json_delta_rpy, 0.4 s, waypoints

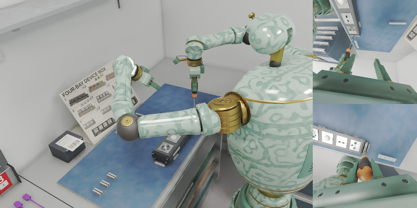R 452 61 229, 0 0 -100, 81 -58 0, 33. L 512 254 285, 12 -67 -73, 98 17 0, 55. Base. Camera -416 778 904, 72 -41 -56, -54 -84 -8

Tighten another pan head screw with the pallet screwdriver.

{"right": {"position": {"x": -0.7, "y": 1.0, "z": 0.9}, "rotation": {"roll": 0.1, "pitch": 0.0, "yaw": 47.0}, "grip": 0.00}, "left": {"position": {"x": 0.1, "y": 0.1, "z": -0.2}}, "base": {"forward": -0.1, "left": 0.0, "turn_left": 0.0}}
